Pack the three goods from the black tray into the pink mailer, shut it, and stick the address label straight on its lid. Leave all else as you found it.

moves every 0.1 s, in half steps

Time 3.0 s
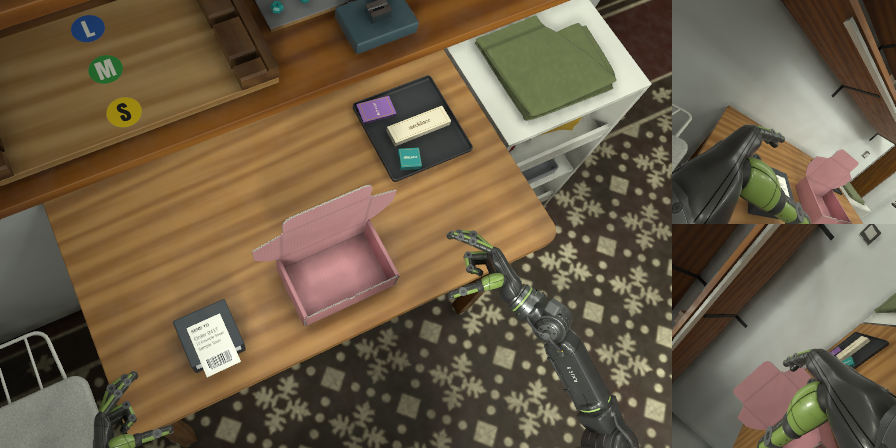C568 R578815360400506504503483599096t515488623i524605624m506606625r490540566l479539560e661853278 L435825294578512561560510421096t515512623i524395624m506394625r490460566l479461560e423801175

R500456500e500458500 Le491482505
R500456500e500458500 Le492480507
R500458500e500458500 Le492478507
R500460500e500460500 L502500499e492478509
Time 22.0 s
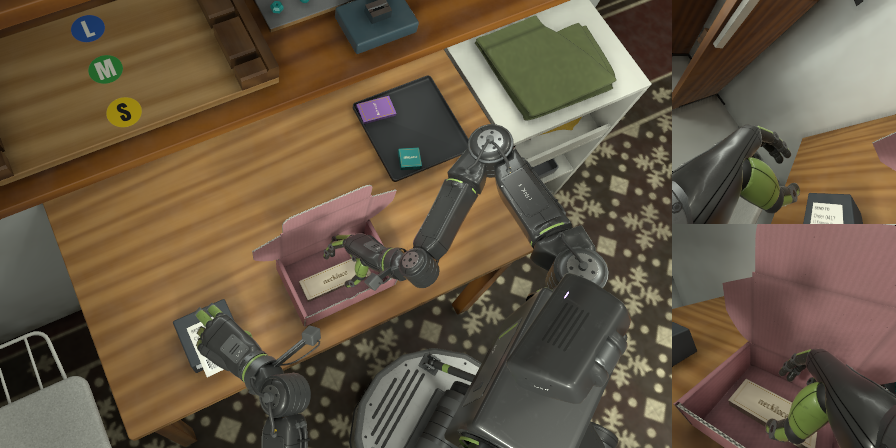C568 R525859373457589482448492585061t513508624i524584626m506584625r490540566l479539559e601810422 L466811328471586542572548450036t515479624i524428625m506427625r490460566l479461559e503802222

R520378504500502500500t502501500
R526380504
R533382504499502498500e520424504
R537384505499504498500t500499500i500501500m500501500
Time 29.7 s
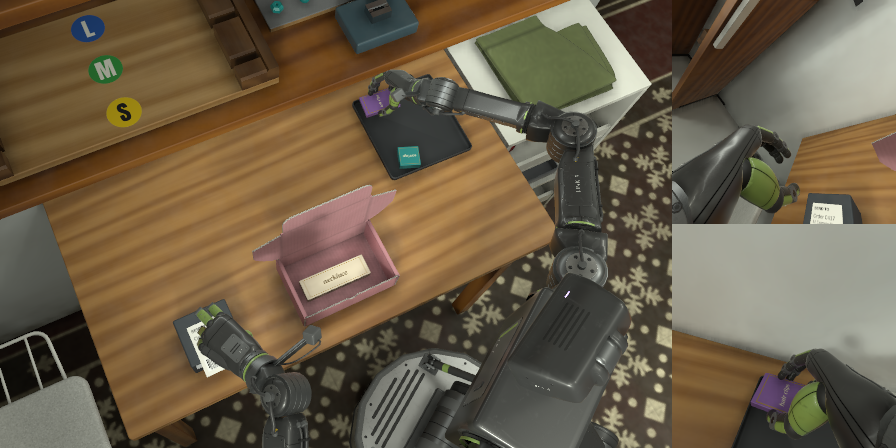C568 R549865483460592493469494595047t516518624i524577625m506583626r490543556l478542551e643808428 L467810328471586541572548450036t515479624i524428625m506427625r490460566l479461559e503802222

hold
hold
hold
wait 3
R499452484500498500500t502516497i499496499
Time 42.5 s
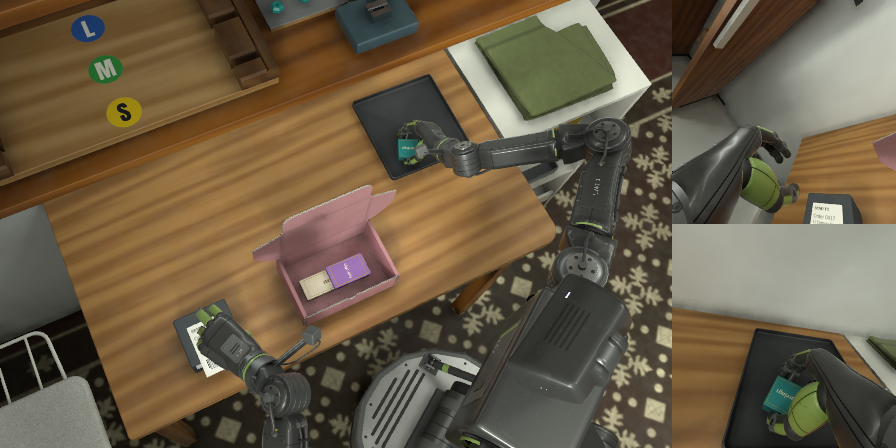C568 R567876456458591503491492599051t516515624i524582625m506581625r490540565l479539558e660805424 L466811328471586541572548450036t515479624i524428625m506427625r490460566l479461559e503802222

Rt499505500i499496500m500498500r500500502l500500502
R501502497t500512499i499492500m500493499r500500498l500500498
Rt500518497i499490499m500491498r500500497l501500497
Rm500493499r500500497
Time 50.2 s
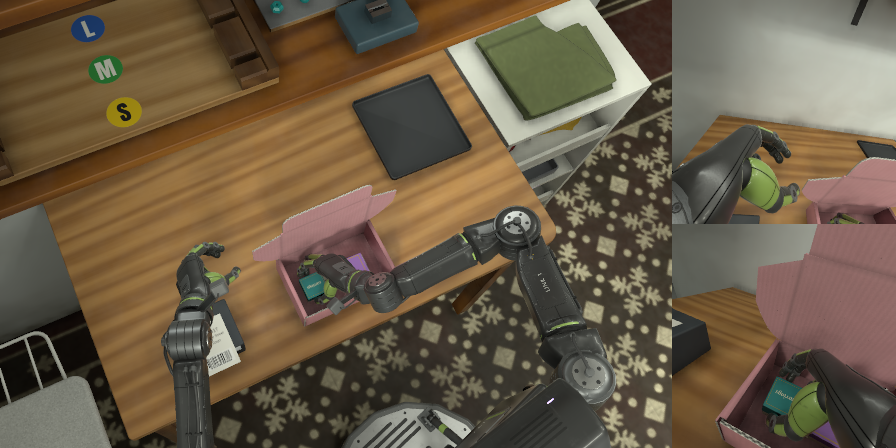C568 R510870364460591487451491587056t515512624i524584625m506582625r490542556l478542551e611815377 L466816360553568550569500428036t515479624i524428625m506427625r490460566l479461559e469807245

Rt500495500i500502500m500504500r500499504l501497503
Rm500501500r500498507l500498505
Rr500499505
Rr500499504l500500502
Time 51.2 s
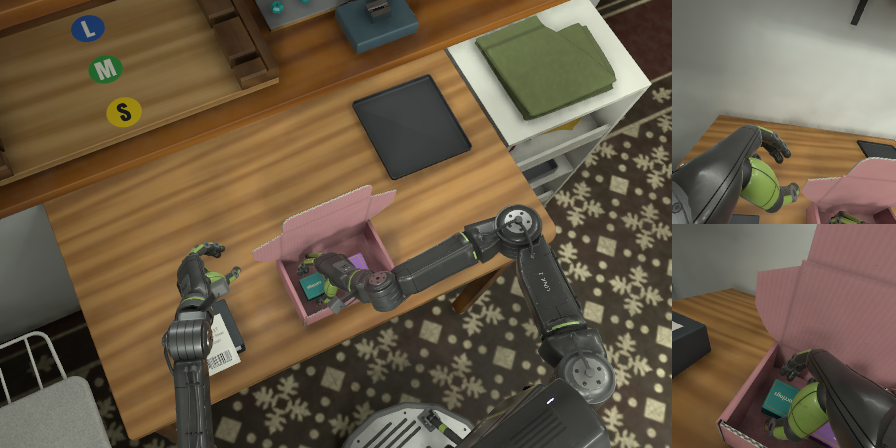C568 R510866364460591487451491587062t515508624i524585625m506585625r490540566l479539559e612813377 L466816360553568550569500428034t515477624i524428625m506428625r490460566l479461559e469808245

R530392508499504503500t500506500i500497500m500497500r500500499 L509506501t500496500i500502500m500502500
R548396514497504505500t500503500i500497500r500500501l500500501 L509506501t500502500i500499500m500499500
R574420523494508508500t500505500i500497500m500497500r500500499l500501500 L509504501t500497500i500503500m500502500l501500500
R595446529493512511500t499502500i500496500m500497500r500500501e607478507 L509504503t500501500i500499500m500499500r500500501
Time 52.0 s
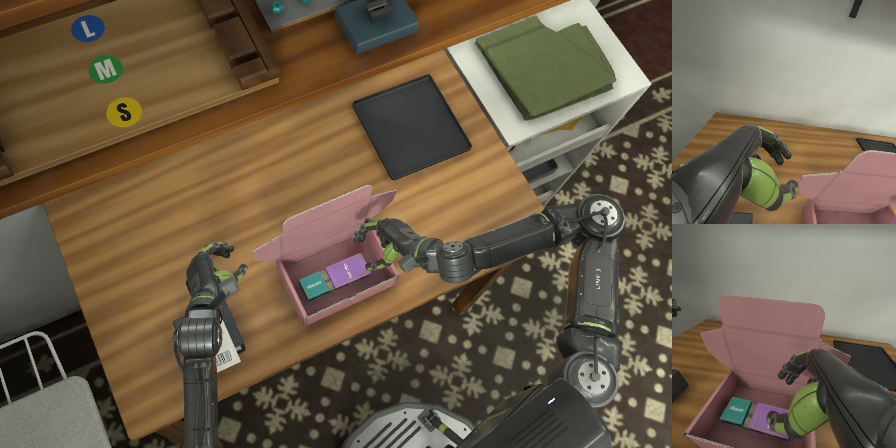C568 R538837375443581487468493595046t515517624i524578625m506578625r490540566l479539559e647801378 L470820362553568550569500428030t515475624i524430625m506430625r490460566l479461559e469810246

R547464550487518519500t500501500i500499500m500499500r499500500l500500501 L511512509t500501500i500501500
R559460568488518516500t500505500i500496500m500496500r500500499l500500499 L511514507i500501500
R569458579492514513500t500501500m500496500r500500501l500500501 L513512507
R571458581495510510500t500504500m500498500 L513508507
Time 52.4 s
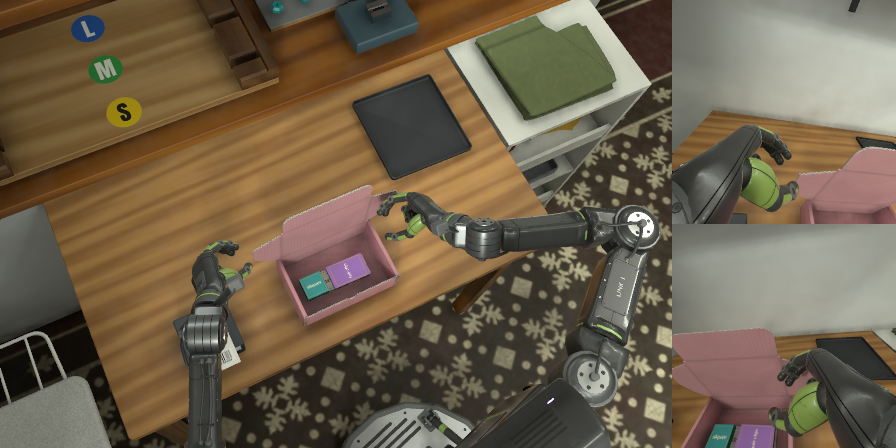C568 R550829389432572488481498598037t515522624i524574625m506574625r490540565l479539559e664801372 L472823364553568550569500428030t515476624i524431625m506430625r490460567l479461559e470811248

R564464579496506508500t500501500i500497500m500497500 L510508505
R552476572497504505500t500504500m500498500 L508510506
R524498557499504503500t500501500i500497500m500497500 L506510506
R500518540499504503500t500505499i500497499 L506506505
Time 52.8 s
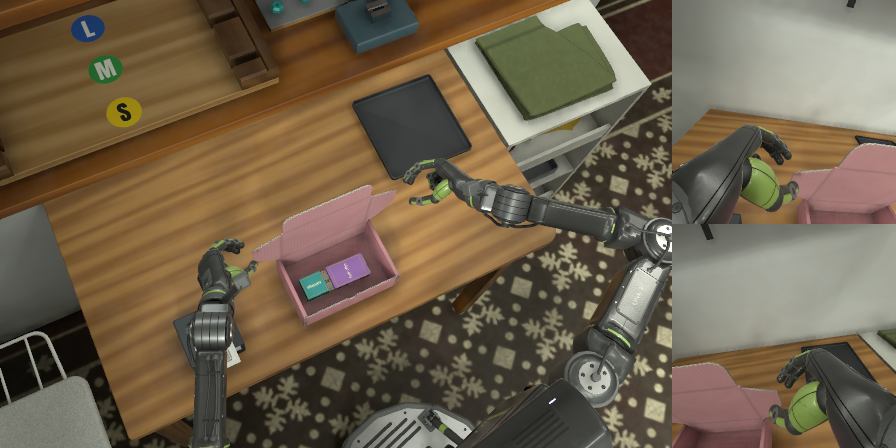C568 R561824405428569489485500599031t516525624i524571625m506571625r490540566l479539559e672800366 L474826366553568550569500428030t515476624i524431625m506430625r490460567l479461559e470812249

R491516519t500499500i500499500m500501500 L503502501
Rt500504500i500498500m500498500r500500499l500500499 L501500497
Rt500508499i500496500m500496499r500500497l501500497
R501496496t499498500i500501500m500499500r500500501l501500500
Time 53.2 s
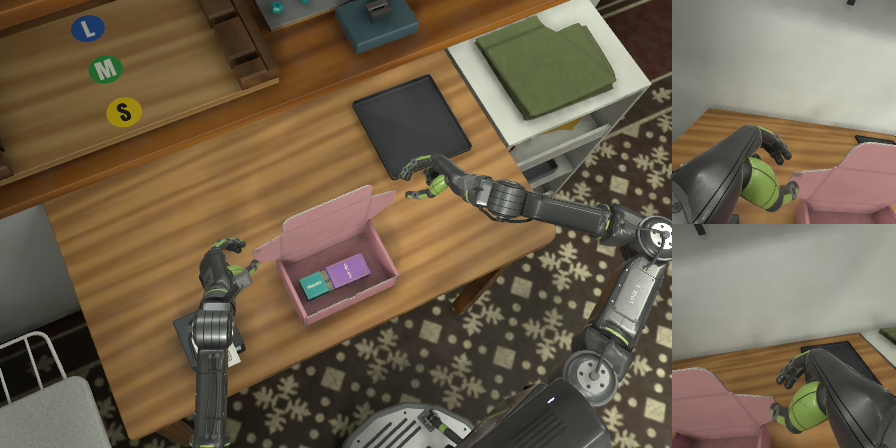C568 R559826407428568490486500599024t516529624i524567625m506568625r490540565l479539558e671801367 L475826367553568550569500428030t515476624i524431625m506430625r490460567l479461559e471812250

Ri500502500
Rr500500502l500500502
R497498497
L499496496
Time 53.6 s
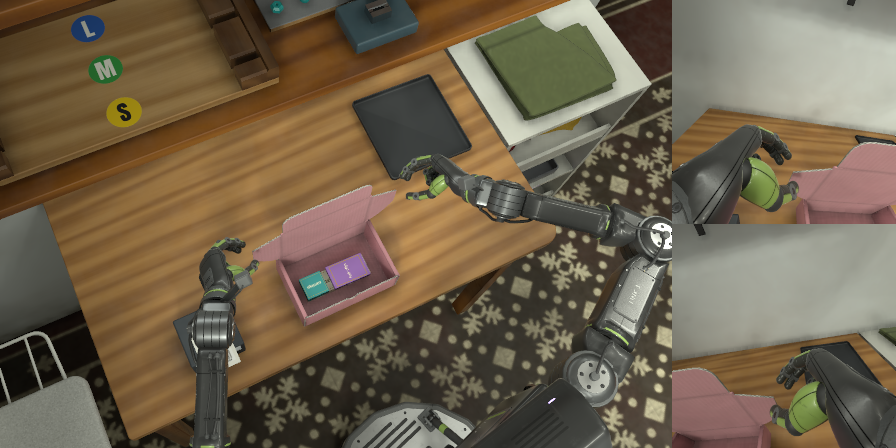C568 R559826407428568490486500599030t514524624i524569625m506569625r490540566l479539560e671801367 L475826366553568550569500428030t515476624i524431625m506430625r490460567l479461559e471812250

hold
R499496496
hold
hold
R482506491t501502500m500499500 L512508511500498500500t500498500i500501500m500501500r500500499
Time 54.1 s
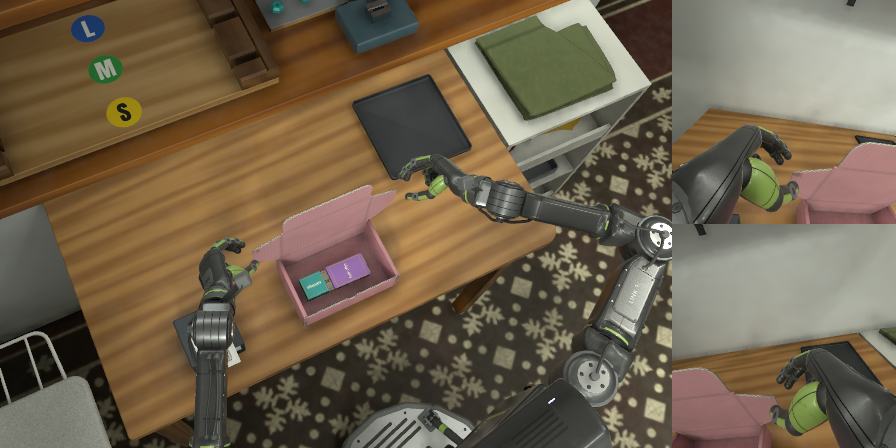C568 R559826407428568490486500599030t514524624i524569625m506569625r490540566l479539560e671801367 L475826366553568550569500428030t515476624i524431625m506430625r490460567l479461559e471812249

R466516485t501507499i500497499m500497499r500501498l500500498 L524520522t500493499i499503500m500503500r500500498l500499499
R465524488t501503500i500499500m500499500r500500499l501500500e470498520 L527526525t500497500i500501500m500501500r500500499l500499500
R470524492t501508498i500496499m500497499r500500498l500500498e473500513 L523526520t500492498i500504499m500504499r500499498l500500499
R475520493t500501501i500498501m500497501r500500501l500500501 L519522515t499500500i500501500m500501500r500500501l500500501
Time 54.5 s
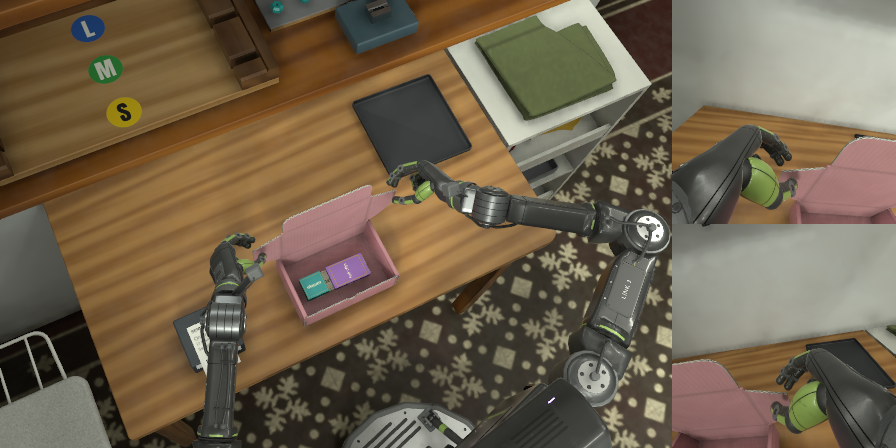C568 R552831406428568490486500599022t516530623i524567625m506567624r490540565l479539559e665801371 L479831372553568550570499428022t515471624i524433625m506433625r490460565l479461559e472815254

R479518492i500497501 L516516512t500493498i499504499m500504499r500500499l500500499
R488508495t500501500i500499500m500499500r500500501 L508508506t500502500i500499500m500500501r500500501l500500501
Rt501512497i499494498m500494498r500500497l500501498 L504502499t501493499i500503500m500504499r500500499l500500499
R501498496t499499500i500499500m501500500r500500501l501500500 Lt500502501i500499500m500500501r500500501l500500501
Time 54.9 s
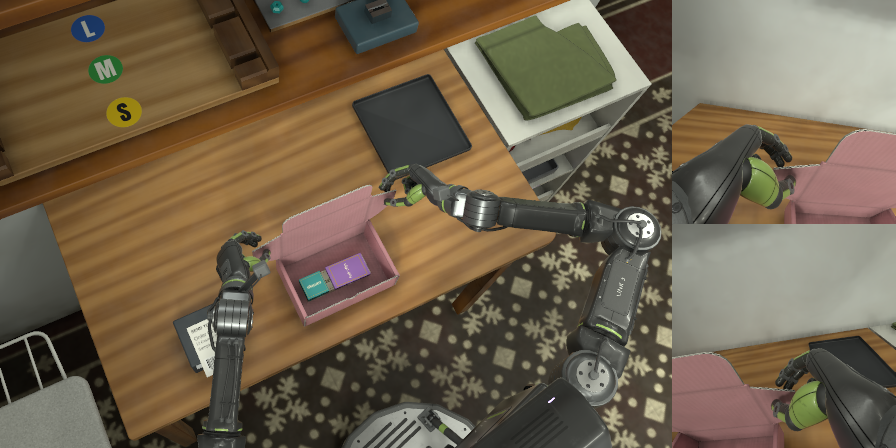C568 R549834405428568490486500599014t516534623i523563625m506563624r490540565l478539559e663802372 L482834374553568551570500428017t515467623i523435625m506436625r490460565l479461559e473816256

Rt499500501i500498501m500497501r500500501l500500501 Lt501495499i500503499m500503499r500500498l500500499
Rt499499502i501498501m500497501 Lt499501502i500502501m500503501r500500501l500500501
Ri500496500 Li501501501m500504500
Rt500504500i500495500m500495500 L499498498t499500502i500502501m500504501
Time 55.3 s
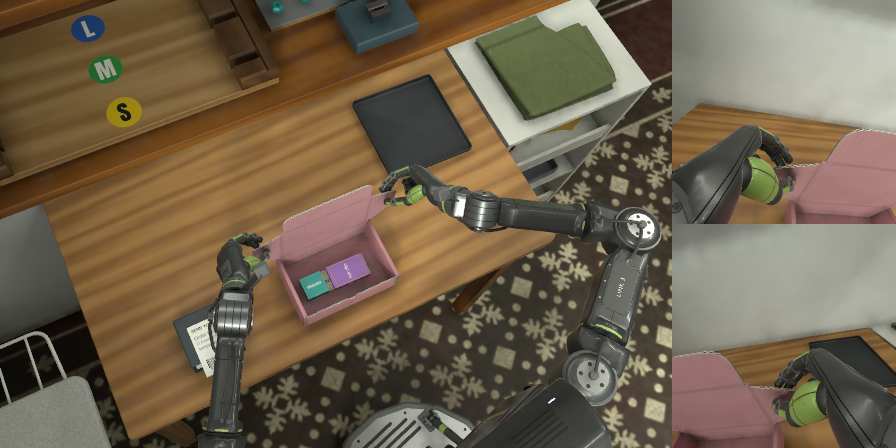C568 R549834405428568490486500599010t515535625i524560625m506559625r490540566l478539560e663802372 L482834374553568551570500428013t515466624i524437625m506439625r490460565l478461559e473816255

Rt500505500i500495500m500495500 Lt500496500i500505500m500505500
Rt500505500i500495500m500495500 Lt500495500m500505500
Rt500505500i500494500m500500499 Lt500498500i500505500m500505500
Rt500502499i500498500m500498499 Lt500501500i500505500m500505500
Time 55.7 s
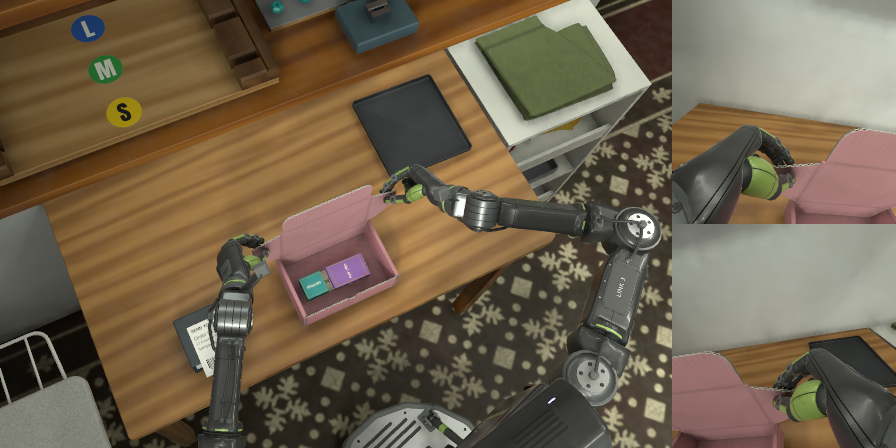C568 R549834405428568490486500599002t515539625i524554626m506556626r490540566l478539560e663802372 L482834374553568551570500428005t515463625i524443625m506445626r490460566l478461559e473816256

Rt501509496i499497498m500494497r500500499l501500499 Li500505500m500500499
Rt502517492i498493496m499489495r500500497l501500497 Li500506500
Rt503522490i498491495m499488494 Lt501489497i499503498m500505498r500500499l501500499
Rt503521491i498492496r500500497l501500497 Lt502481493i498506496m499510496r500500497l501500497
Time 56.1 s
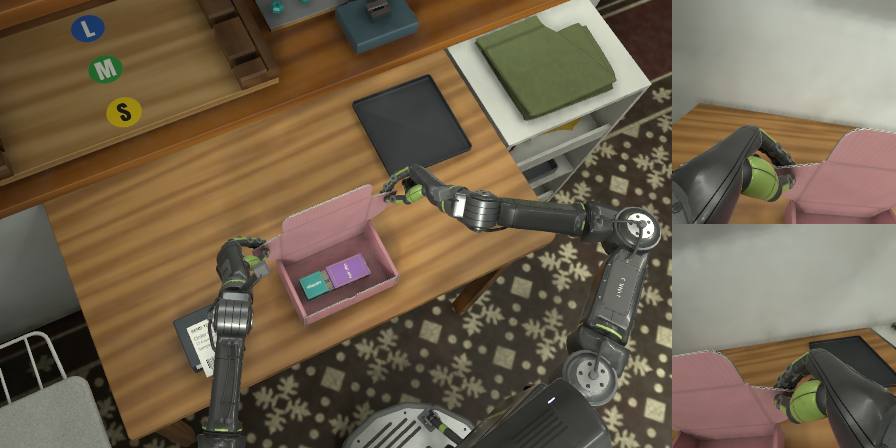C568 R549834405428568490486500599000t515541623i524552624m506555625r490540563l479539557e663802372 L482834374553568551570500428001t515463624i523449626m507445625r490460566l478461559e473816256

Rr500500497 Lt503476490i498507495m499513494
Rr500500497l500500498 Lt503478491r500500497l501500497
Rr500500497l500500498 Lr500500497
Lr500500497l500500498
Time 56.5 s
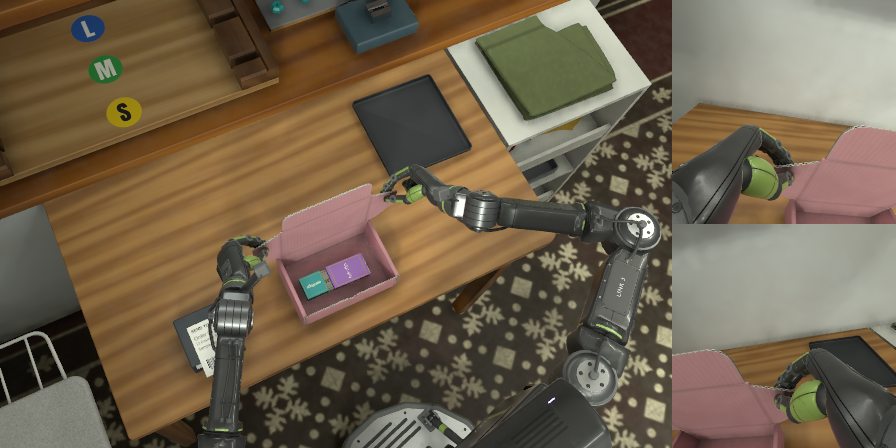C568 R549834405428568490486500599000t515541623i523553624m507555625r490540559l479539554e663802372 L482834374553568550569500428000t515461624i523449624m508447625r490460561l479461555e473816256

Rr500501497l500501498 Li498507497r500500497l500500498
hold
Lr500499497l500499498
R501496497i498492497r499501499l500501498
L501496496
Lm497513493r499499499l500499499
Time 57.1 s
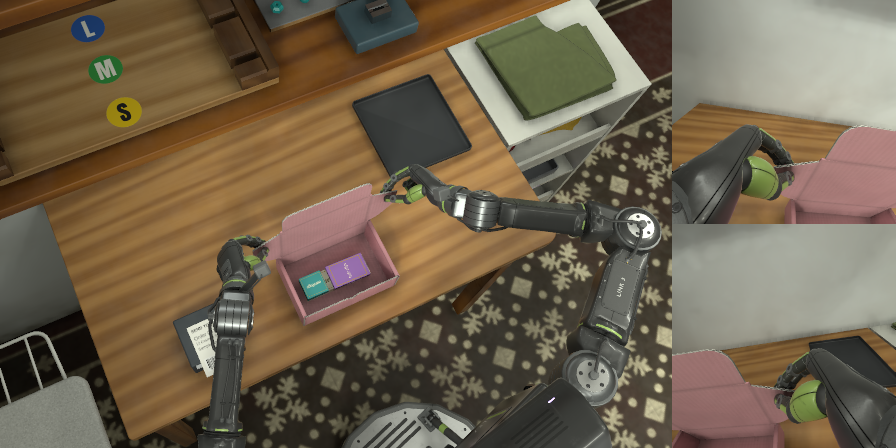C568 R549834405428568490486500599000t515541623i523553625m507555625r490542557l478541551e663802372 L482834374553568551569500428000t515461624i523449624m509447625r490459557l479460552e473816256

Rt503520492r500501499l500501500
L499496496
Li499506498m496513493r500498499l500499499
R502498493500508500500 L502498493500492500500
R504498486500522500500 L507498487500478500500
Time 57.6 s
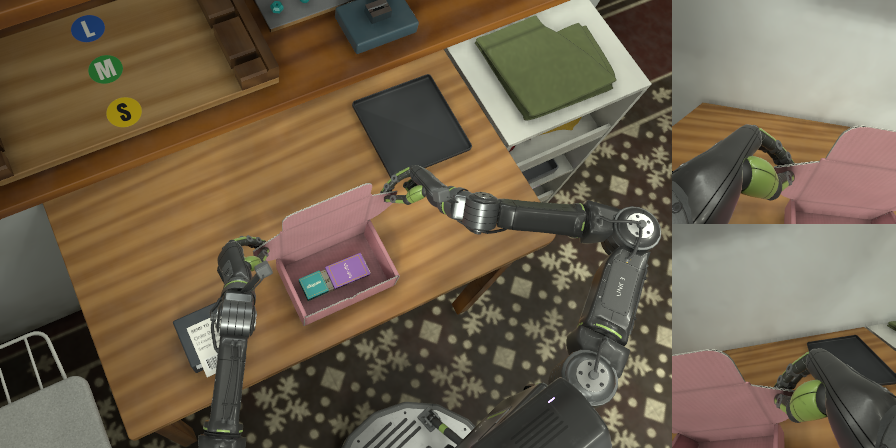C568 R549834405427568493490500600000t515541624i523553625m507555625r490542556l478542551e663802372 L482834373550569553573500431000t515461624i523449624m509447625r490457556l478458551e473816255

R504496480501532502500 L512498484502468499500e496500487
R502496479501534502500 L514496483502466499500m496514492e498502494
R500496479501534502500m498487494r500501500 L514496485502466499500e503510503
R500498479501536502500 L515500487502464499500e505510511
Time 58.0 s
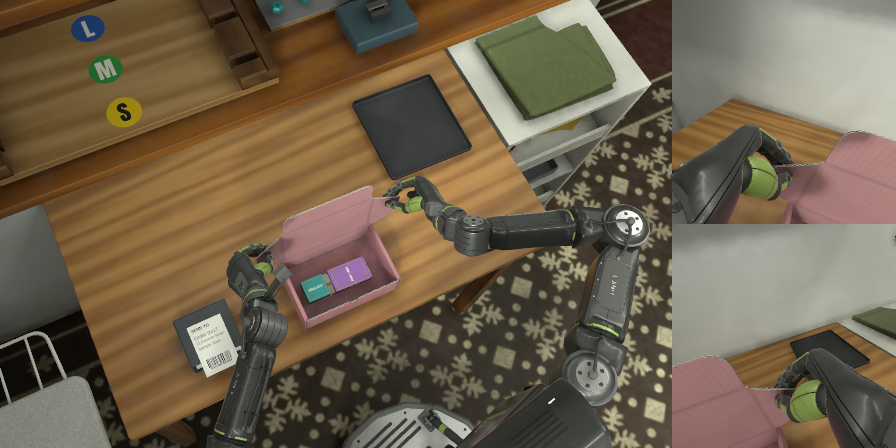C568 R550834402427568512516500599000t514541624i523552625m505556626r490543556l478542551e658804374 L484834371535568565588501452000t513461624i523449624m504446625r490457556l478458551e473817253

R500496479501536502500 L515498487502464499500e507508517
R500496479501534502500 L515498487499466498500e511512522
R497496476501534502500 L517500488501466497500e515514529
R494498473501534504500t506519492i499493497m501485492 L524500488504466499500t507480492i499504498e516512533
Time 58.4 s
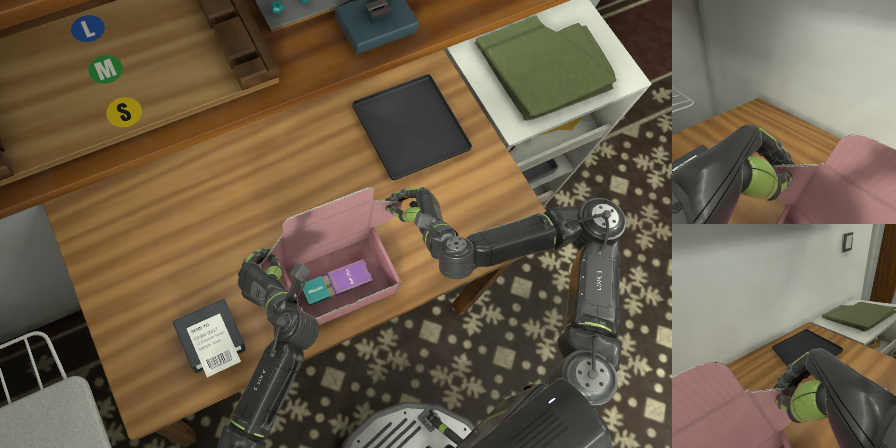C568 R551834398432566531541500591000t512541623i523552625m505557626r490543556l478542551e647805377 L486834368517566573597501476000t512460623i523449624m503446625r490457556l478458551e475819257

R488500468501534504500 L530500489504466499500
R485500465501532504500e415502510 L533500492504468499500
R481498464504528505500e421490508 L536500495506472498500i498507497m502513493
R477498465504520507500m497484491e430488503 L543500497508480498500
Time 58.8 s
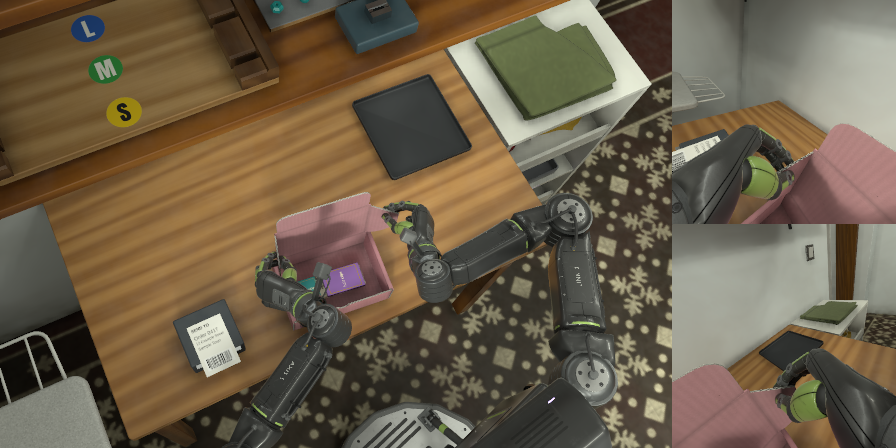C568 R548834393438563547561500579000t514542623i524553625m508557626r490543556l478542551e632805380 L491834367500563578600500500000t517461624i524446625m507449624r490457556l478458551e479822264

R476502463504512507500e439486500 L545504497508488500500t503480492i498510496m500510495
R479506465504506505500e449480499 L544508495506496500500
R489512464504502505500i498489495m501489494e461484497 L538512488504500499500t499479491
R499516465504498505500i497488495m501492496e476486497 L531516478506502498500
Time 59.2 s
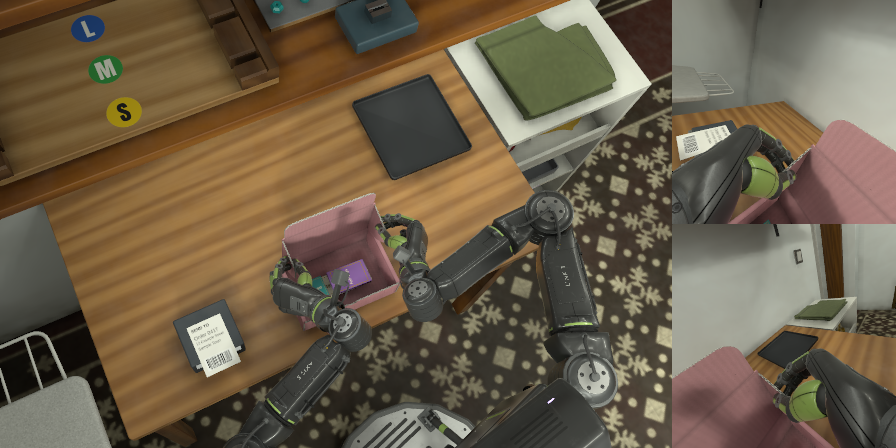C568 R546836387438558553565500576000t518540624i525556625m506553624r490543556l478542551e621802380 L498835365495559581600501506000t518461624i524445625m506448624r490457556l478458551e482825268

R506520465503496503500e480490498 L528522475506504498500
R506526465503496503500e481496500 L525528473506506498500t499480492i497510496
R504532467502496506500e478494496 L524534476506506500500i497509497
R506536471502496506500e479486498 L523538478506506498500
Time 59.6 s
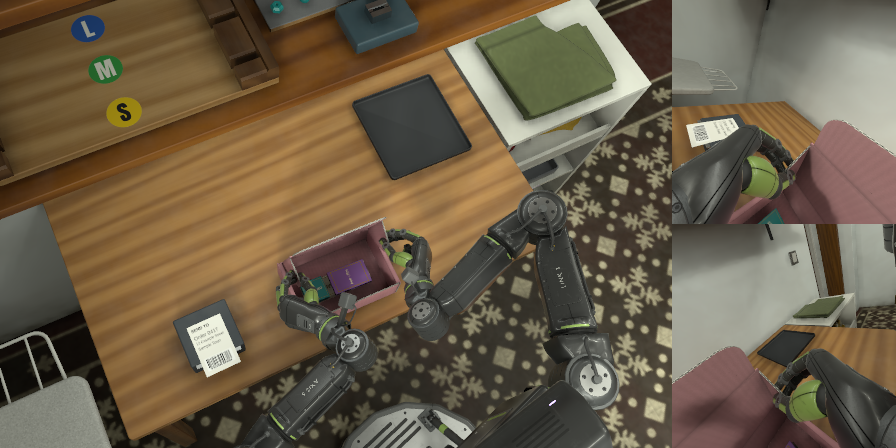C568 R549840380436553556565500576000t517540624i523556625m506553624r490543556l478542551e618800379 L501840358495553585600501505000t517461624i524444626m506448625r490457556l478458551e481829263

R505538475501494504500e475486495 L521540481504506499500t498480491i498512495
R504540478501494504500t500520491e476488497 L520542483504508499500
R504542480501494504500e476494497 L519544486503508497500i498510496
R503540482501494502500i499489496e471496494 L517544488501506497500e509542476
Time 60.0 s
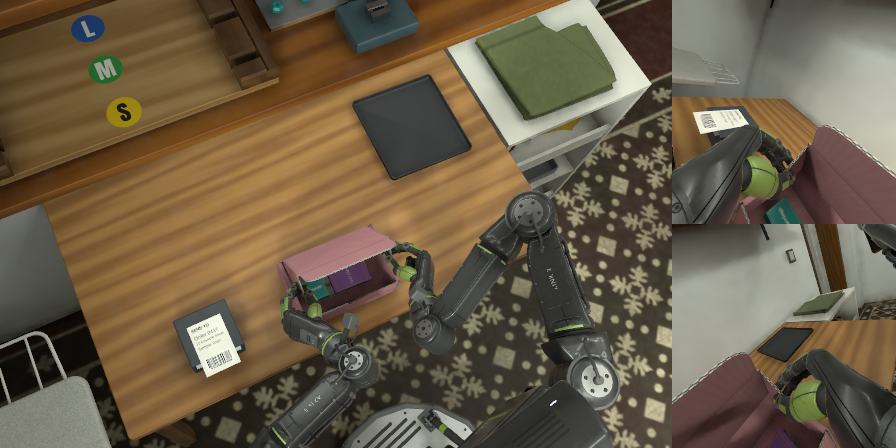C568 R551847376433548557564500577000t517540624i523556625m506554625r490543556l478542551e612797378 L503846354496548588600500504000t516461624i524444625m506448625r490457556l478458551e481834258

R502544485500496500500e469498493 L515546489500506500500e516548478
R502542487499496503500e468500491 L516546491500506500500t498480492i497512496e516542476
R501532489e477500493 L513536494501504497500e513532481
R498516492497496499500t499520491 Li497511496e508518491
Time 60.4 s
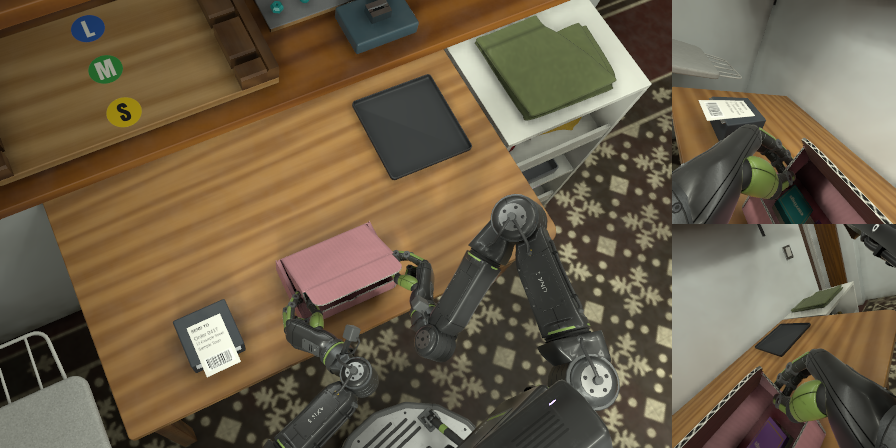C568 R552854374432546557564500577000t517540624i525556625m505554625r490543556l478542551e606798377 L504853352496545589600500504000t516461624i524445626m506448625r490457556l478458551e484843253

L509510501
Li497512495
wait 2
Rt499511496i498494498m500495497 Lt499489496i499506498m500506497
Rt501500500i500499500m500499500 Lt500499500i501500500m500500501
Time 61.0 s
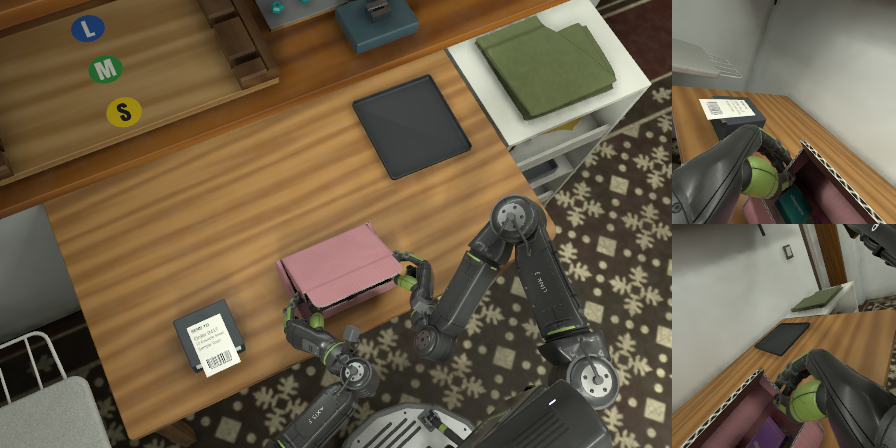C568 R552854374432546557564500577000t516540624i525556625m506554625r490543556l478542551e606798377 L504854352496546589600500504000t516461624i523444625m506448625r490457556l478458551e484844253

Rt500498500i500502500m500502500 Lt500502500i500498500m500498500
Rt500496500i500504500m500505500 Lt500504500i500496500m500496500
Rt499491500i500509500m500511500r500499502l500499501 Lt499510500i499491500m500488500r500501502l500501501
R499502498t499491500i500508499r500500504l501498505 Lt499508500i500492499m500487500r500503504l501502505
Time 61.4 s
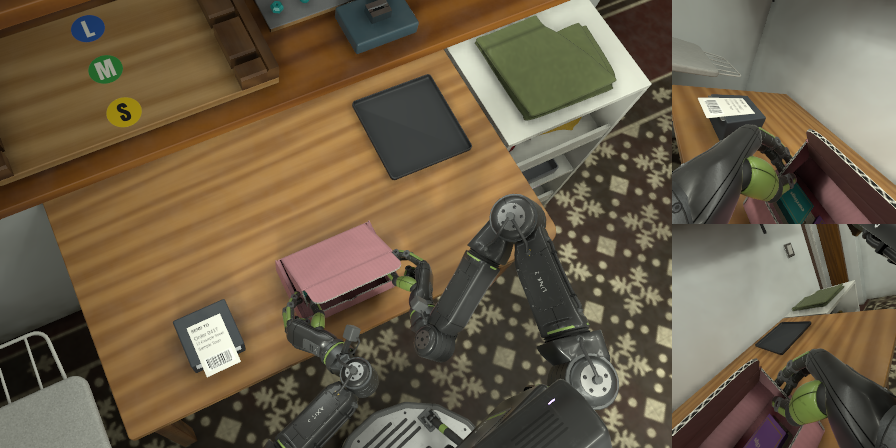C568 R552854374431547556563500578012t516535624i525563626m506560625r490543557l478542551e606798377 L505854352498546589600500503012t516467624i524438626m506442625r490457556l478458551e484844253

Rt499494500i499505499m501506501r500499504l500499503 L502500499498502501500i500494499m500489500r500501505l500501503
Ri498502499l501498503 Li500497499m500496500r500501503l501501505
R505496494i499499500r500497504l501498503e495494497 L501496496m501501500r500500502l501501504
R508492491i500498501r500498504e487484493 L501494489i500502500r500500502
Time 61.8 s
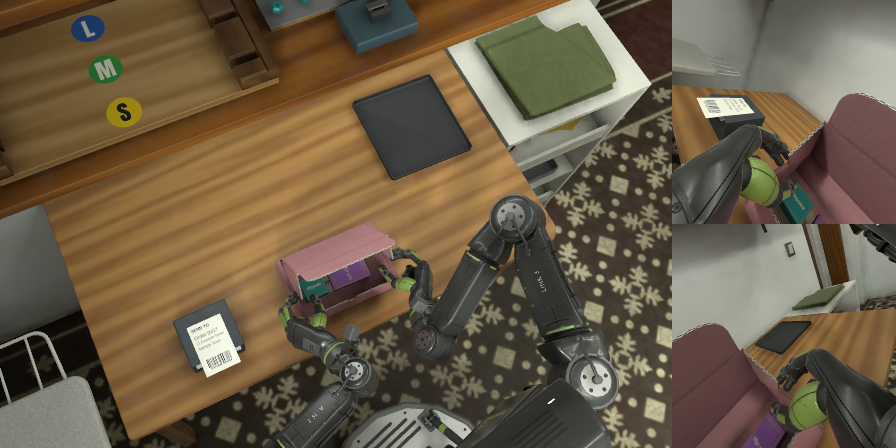C568 R552854373431547555563500578023t515529624i524568625m507565626r490541562l479539556e606797377 L505855352498547588600500502024t515471624i524431625m506433625r490459561l479460557e484844253

R512490490e485476492 L502490485i500503500r500500502l500501502
R514490490i500498500r500500502l500500502e485470492 L501490483m500501500r500500502
R513490488t500502499m500498499l500501502e485474492 L499490484t500497500i500503500m500504500r500501503l500500501
R513490488t500507499i499496499m500496499r500501500l500501500e487478493 L502490485i500503500
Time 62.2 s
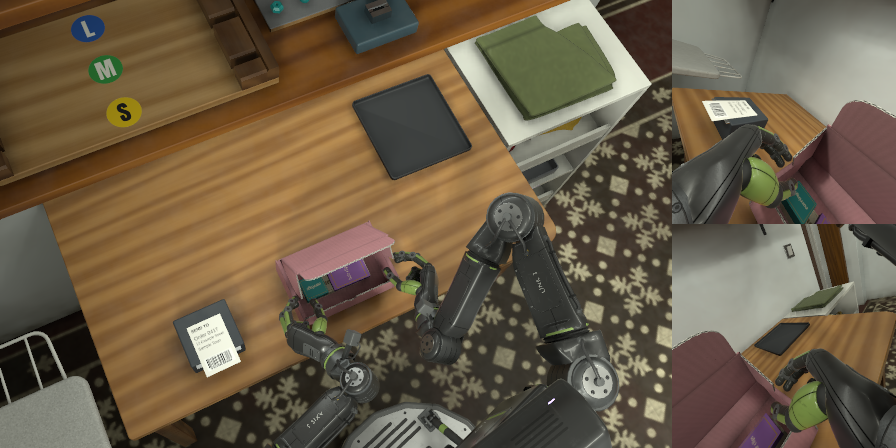C568 R554853371431547555563500578021t515529624i524565625m507565625r490540565l479539559e603792375 L505853349498547588600500502021t515471624i524434625m507436625r490460564l478461559e483843251

R515488489t500506499e486478490 L502490485t500496499i500500501m500501499
R519486488t500501500i500499500m500499500l501500500e486470490 L502492485t500501500i500500501m500498500
R521488508496496499500t500495501i500503501m500503501r500500501l500500501e521458502 L503484476t500503500i500499500m500497500
R522494550488486495500t500494501m500504500e583442512 L508470464499502503500m500498501
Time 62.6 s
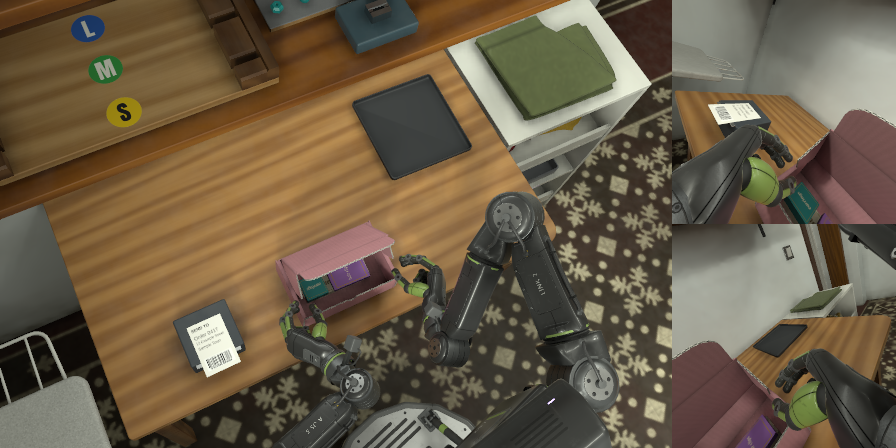C568 R558850370431548554562501579016t515532624i523564625m507563625r490541565l479539559e602785374 L505851345498547588600500502019t515470624i524435626m507436625r490460566l478461559e482842249

R513506584481480493500t500495501i500503500e639456522 L522448464495506510500t500503501i500499500m500498501
R498518603479478492500m500502500e666502522 L540424473489510520500t500502500m500499500
R483526614478478490500t500498500e657538514 L554412492486516528500i500499500m500499500
R472526618476474489500e626550503 L559412509483518533500i500499500
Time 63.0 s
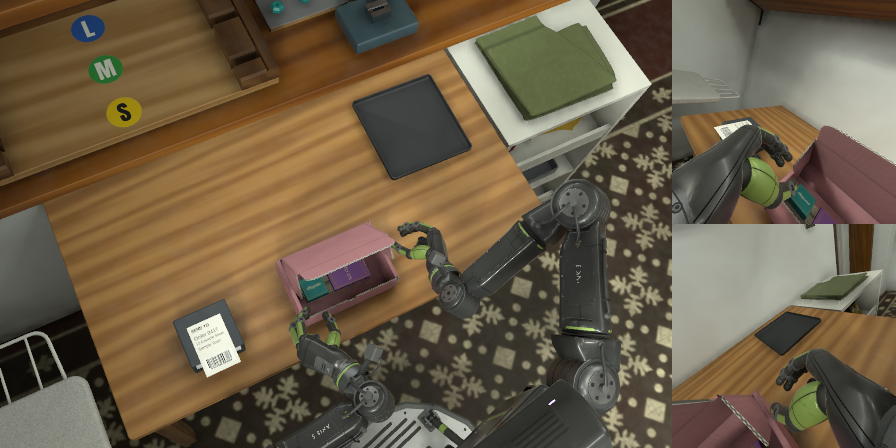C568 R557855391427558534549511586024t515527624i523566625m507566625r490541566l478539559e634783378 L513837339498553585599513494023t515473624i524434626m507434625r490460566l479461559e480836254

R462520608473470487500t500498500i500501500m500502500e583542497 L553420517482520537500t500502500i500498500m500498500
R453510592467464487500e537524497 L543432518481522539500
R444498563464460486500i500502500e503512501 L532448515478524538500t500502500i500498500m500498500
R441482531465462488500t500499500e476504505 L521462512480522538500
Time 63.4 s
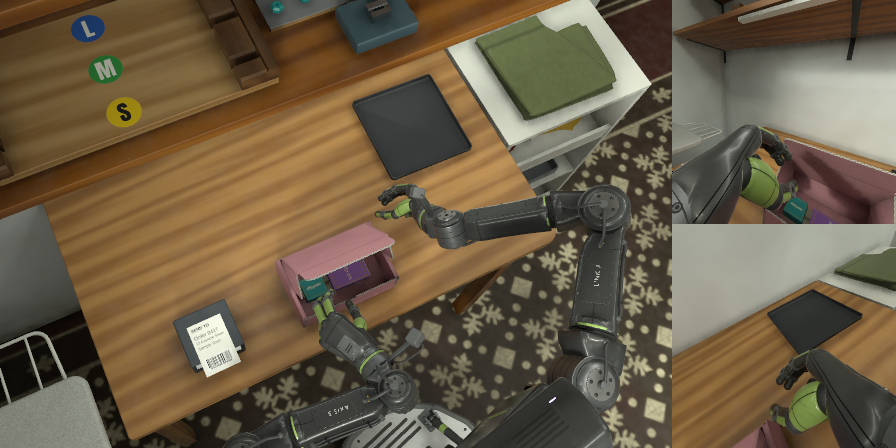C568 R548858409428569500528529591027t515526624i523568625m507568625r490541566l478539559e644789377 L522822343494564577589538475027t515474624i524432626m507432625r490460566l479461559e481822268

R438476509465462488500t500498500i500502500m500501500e461510508 L514472510480522538500t500501500m500499500
R436472495462462487500e442518510 L510476512480522538500t500501500i500499500
R435472485462460487500t500498500i500502500m500502500 L509476516480524538500t500502500i500498500m500498500
R433474479460458487500i500501500 L512474519479524540500
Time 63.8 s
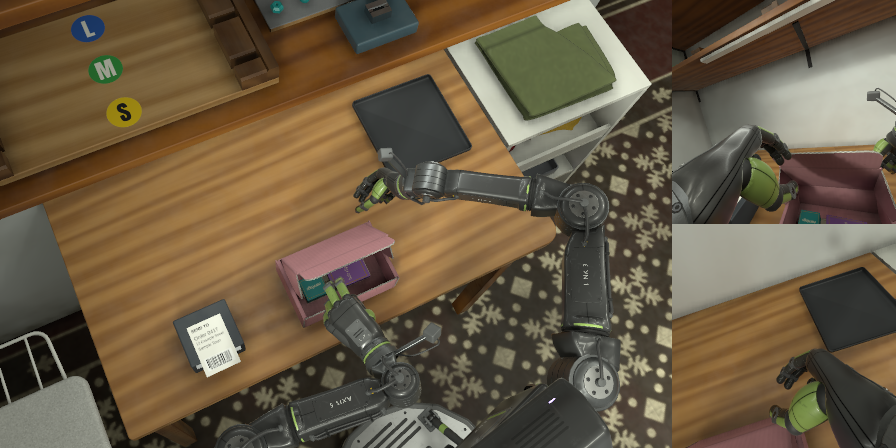C568 R534853409440570461506553585031t515524624i524570625m507569625r490541566l478539559e632791379 L525818346487572568569556454030t515476624i524430626m507431625r490460566l479461559e480810271

R433480473460458487500t500498500i500502500m500502500 L516466524479522540500t500502500i500498500m500498500
R431492461465462488500 L523456533480522538500
R433502452472468492500 L525454538483520533500t500502500i500499500m500498500e515438522
R440508449482482495500 L517470543487516525500i500499500e519450521
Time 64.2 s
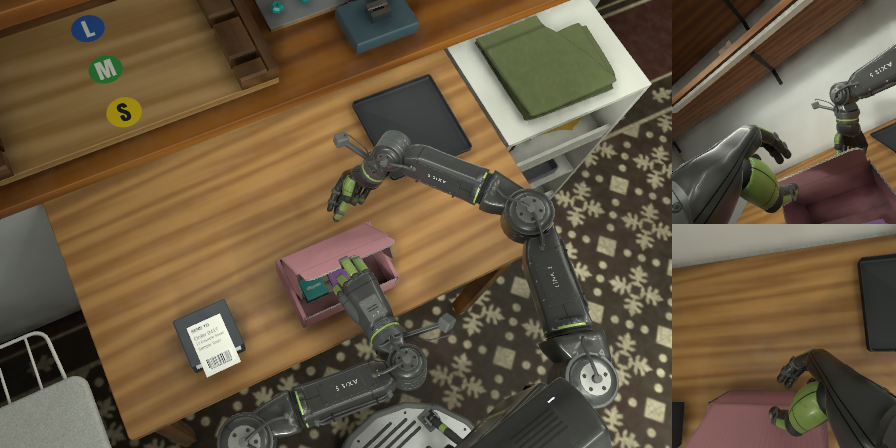C568 R520851401461559429489573567034t515522624i524572625m507571625r490541566l478539559e607797377 L529810354475576559543564436034t515478624i524428626m507428625r490460566l479461559e483797275

R453508458493492498500 L512486538491512518500
R476502478 L506496519
L501498502501502502500
hold
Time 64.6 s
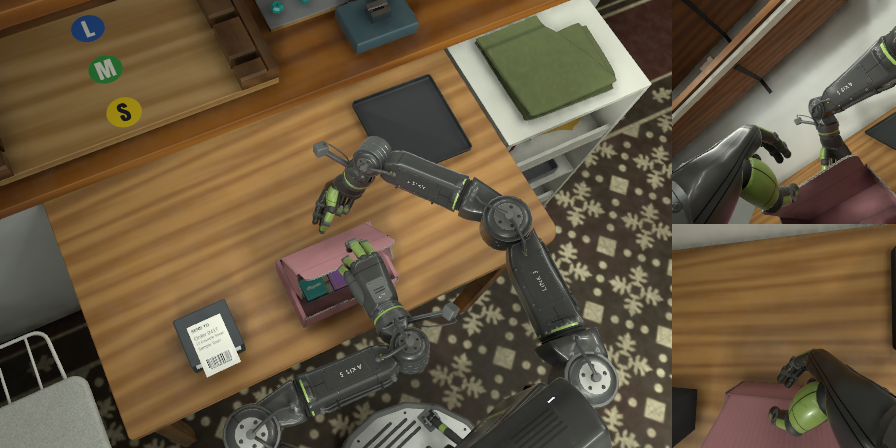C568 R514852395464557426488576564034t515522624i524572625m507571625r490541566l478539559e600798375 L530808359472577557534564431036t514479624i524428626m507427625r490460566l479461559e484793277

hold
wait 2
L499500498
L501500497
hold
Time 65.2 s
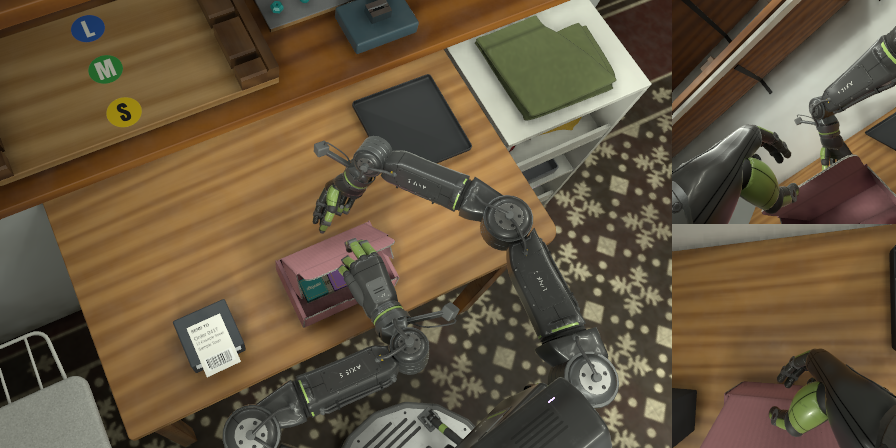C568 R514852396464557426488575565034t515522624i524572625m507571625r490541566l478539559e600798375 L530809359472577558534564431036t514479624i524428626m507427625r490460566l479461559e484794277

hold
R503500491 L500518494508502504500t501498500i500502500m500502500
R505502484500502500500 L500536492513502507500t501495499i500503499m499503499
R505504482 L496542499510502505500t500496500i500504500m500504500
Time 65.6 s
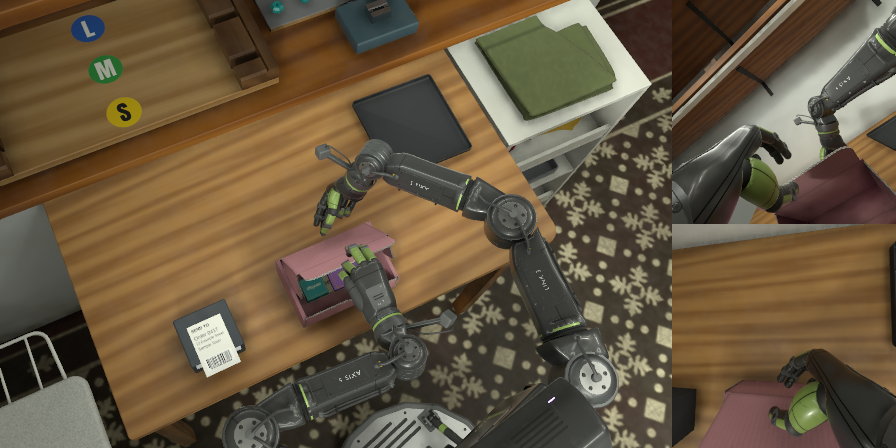C568 R514853394463557427488575565034t515522624i524572625m507571625r490541566l478539559e602798375 L530814359470572562531569434030t515476624i524430625m506430625r490460566l479461559e484797277

R505502484 L492536509505502503500t500495499m500502499
R505502484 L492528513503500501500t500498500i500503500m500504500e500514500
R505502484 L492520513t500498500m500502500
R505504484500502500500 L493514513t501492499i499505499m500504499r500499498l500500498
